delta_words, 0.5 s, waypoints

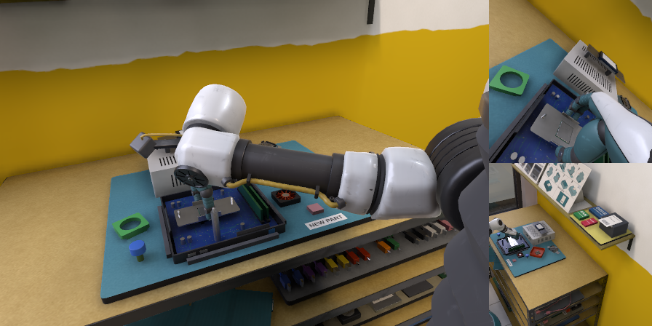R -96 310 491, 0 100 0, -34 0 94, 52, tips 15 12 124, 24 79 125, 6 79 126, -10 43 56, -22 42 51. Base. Camera 356, -3 42 91, 100 7 0

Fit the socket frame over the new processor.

R right 0 tipaway 0 open 19t500491500i500510500m500511500r500497503l501497503 B500500500
